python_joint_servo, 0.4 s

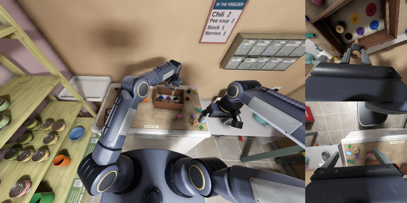R joints -8 -11 -10 121 -23 71 6, 290 -292 264, 0 0 -100, 0 100 0, 110. L joints -31 72 3 41 -21 64 2, 626 -141 162, 21 -15 -97, 59 80 0, 31. Torso joints 582. Base. Head 2 53. Camera 47 1 737, 60 2 -80, 4 -100 0
right.servo_j([-0.134, -0.195, -0.166, 2.117, -0.407, 1.233, 0.110])
right.gripper.move(0.110)
left.servo_j([-0.540, 1.251, 0.050, 0.721, -0.363, 1.110, 0.031])
left.gripper.move(0.031)
torso.move(0.582)
base.move(0.000, 0.000, 0.000)
head.move(0.036, 0.926)

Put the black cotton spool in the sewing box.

right.servo_j([-0.134, -0.194, -0.166, 2.117, -0.406, 1.233, 0.111])
left.servo_j([-0.605, 1.362, 0.050, 0.560, -0.357, 1.170, 0.071])
left.gripper.move(0.027)
